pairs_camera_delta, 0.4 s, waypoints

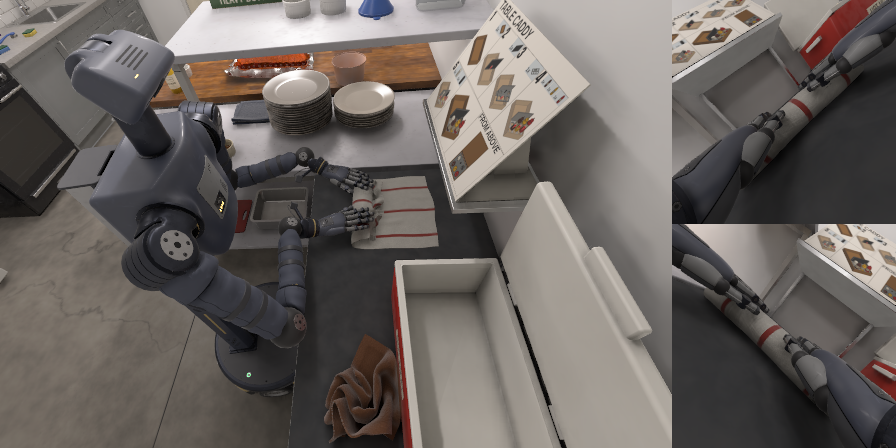R 43 24 1075, 55 40 73, 79 -54 -29, 31, tips 55 104 74, 26 146 94, 4 153 102, -18 145 97, -39 123 85. L 54 -111 1180, 51 68 52, -74 5 67, 31, tips 56 -104 75, 27 -146 94, 4 -153 102, -18 -145 97, -40 -123 85. Base. Camera 848, -9 -62 -78

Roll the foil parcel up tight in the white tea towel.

R: position x=+9 y=+9 z=+8 rotation rx=-0.2 ry=-0.2 rz=+0.1 grip=-1 thumb thumb_x=+0 thumb_y=+0 thumb_z=+0 index index_x=+1 index_y=-2 index_z=+3 middle middle_x=+0 middle_y=+0 middle_z=+0 ring ring_x=+0 ring_y=-1 ring_z=+1 little little_x=+0 little_y=-1 little_z=+1 | L: position x=+9 y=+10 z=+9 rotation rx=+0.6 ry=+0.1 rz=-0.2 grip=-1 thumb thumb_x=+0 thumb_y=+0 thumb_z=+0 index index_x=-1 index_y=+5 index_z=+5 middle middle_x=+0 middle_y=+0 middle_z=+0 ring ring_x=+0 ring_y=+0 ring_z=+0 little little_x=+0 little_y=+0 little_z=+0 | base forward=+0 left=+0 turn_left=+0.0
